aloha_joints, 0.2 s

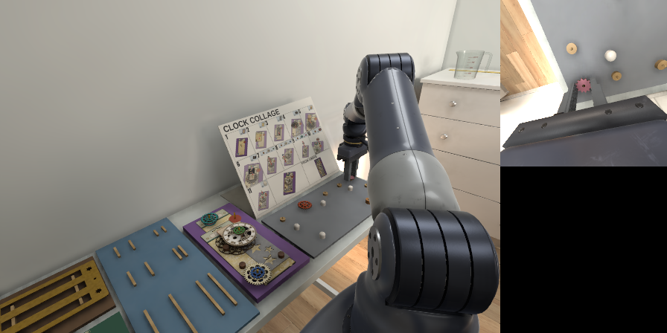R joints 50 71 42 0 67 -51, 462 -488 27, 0 0 -100, -1 100 0, 27. Torso joints 513. Base. Camera -15 310 537, 71 -54 -46, -63 -77 -7
[0.881, 1.247, 0.734, -0.005, 1.161, -0.887, 0.25, 0.513, 0.000, 0.000, 0.000]

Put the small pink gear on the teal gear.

[0.881, 1.216, 0.739, -0.005, 1.187, -0.887, 0.00, 0.513, 0.000, 0.000, 0.000]
